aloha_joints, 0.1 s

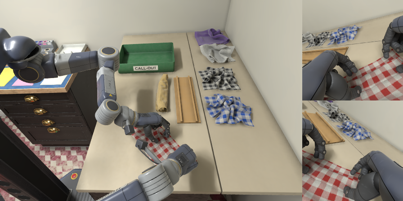R joints 28 70 -69 61 91 -54 -12, 642 -52 29, -7 38 -92, 79 58 18, 17, tips 15 24 124, 15 70 126, 6 44 74, -10 40 66, -22 39 60. L joints 17 81 -95 93 28 -87 116, 583 35 30, 34 -16 -93, -83 -52 -21, 30, tips 15 -24 124, 24 -69 125, 6 -69 125, -10 -40 66, -22 -39 60. Torso joints 564. Base. Camera 602 -388 641, -7 71 -70, 100 4 -7
[0.304, 1.412, -1.654, 1.622, 0.495, -1.521, 2.031, 0.31, 0.015, -0.024, 0.124, 0.024, -0.069, 0.125, 0.006, -0.069, 0.125, -0.010, -0.040, 0.066, -0.022, -0.039, 0.060, 0.496, 1.219, -1.210, 1.069, 1.588, -0.935, -0.208, 0.18, 0.015, 0.024, 0.124, 0.015, 0.070, 0.126, 0.006, 0.044, 0.074, -0.010, 0.040, 0.066, -0.022, 0.039, 0.060, 0.564, 0.000, 0.000, 0.000]

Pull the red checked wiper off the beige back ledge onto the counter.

[0.302, 1.430, -1.656, 1.627, 0.523, -1.525, 2.035, 0.31, 0.015, -0.024, 0.124, 0.024, -0.069, 0.126, 0.006, -0.070, 0.125, -0.010, -0.040, 0.066, -0.021, -0.040, 0.059, 0.494, 1.232, -1.209, 1.067, 1.592, -0.956, -0.203, 0.18, 0.015, 0.024, 0.124, 0.015, 0.069, 0.126, 0.006, 0.044, 0.074, -0.010, 0.040, 0.066, -0.021, 0.039, 0.060, 0.564, 0.000, 0.000, 0.000]
